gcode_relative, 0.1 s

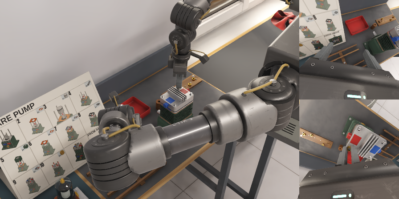R 476 -1 215, 0 0 -100, -52 86 0, 12. L 519 280 196, 48 -46 -75, -69 -72 0, 94. Camera -101 934 1128, 45 -59 -67, -79 -61 0

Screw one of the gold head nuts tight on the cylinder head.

T1 G91 G1 X0.0 Y0.0 Z0.0 A0.0 B0.0 C0.0 S27.3
